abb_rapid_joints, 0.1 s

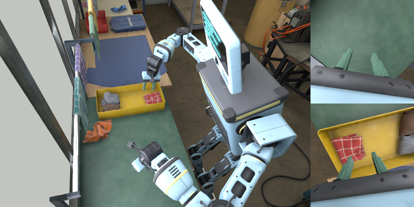R joints 87 85 -71 132 77 -80 -43, 376 -379 141, 18 0 -98, 98 1 18, 49. L joints 104 43 -80 106 84 -75 3, 521 140 175, 18 -29 -94, -86 -51 -1, 51. Torso joints 444. Base. Camera 564 574 1086, -16 -64 -75, -97 22 2
T_ROB_R: MoveAbsJ [86.9,85.4,-70.7,132.0,77.2,-79.8,-43.1], vmax, fine, tool0;
T_ROB_R: g_MoveTo 49.2;
T_ROB_L: MoveAbsJ [103.6,43.0,-80.4,105.8,83.5,-75.2,2.9], vmax, fine, tool0;
T_ROB_L: g_MoveTo 50.5;
Set_torso [443.9];
Set_base [0.0,0.0,0.0];

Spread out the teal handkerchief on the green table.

T_ROB_R: MoveAbsJ [87.1,85.1,-70.4,131.7,77.0,-79.5,-43.1], vmax, fine, tool0;
T_ROB_L: MoveAbsJ [103.6,43.1,-80.4,105.9,83.5,-75.2,2.9], vmax, fine, tool0;
Set_base [0.2,0.1,0.0];
